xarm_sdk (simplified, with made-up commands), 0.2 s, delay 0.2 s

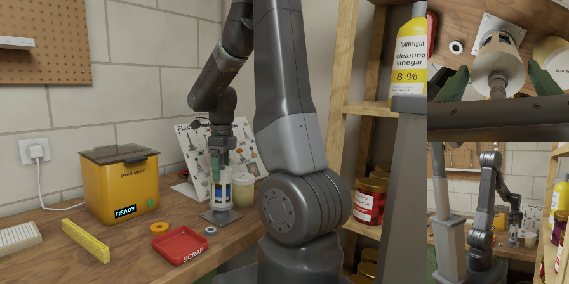R 435 -26 151, 0 0 -100, 72 -69 0, 82. Base. Camera -262 316 417, 89 -40 -21, -41 -91 0
arm.set_servo_cartesian([435.3, -26.1, 151.2, 179.9, 0.1, 46.1])
arm.set_gripper_position(631)
base.move(0.0, 0.0, 0.0)

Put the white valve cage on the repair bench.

arm.set_servo_cartesian([434.9, -26.2, 159.7, 179.8, 0.1, 46.1])
arm.set_gripper_position(468)
base.move(-0.1, 0.0, 0.0)
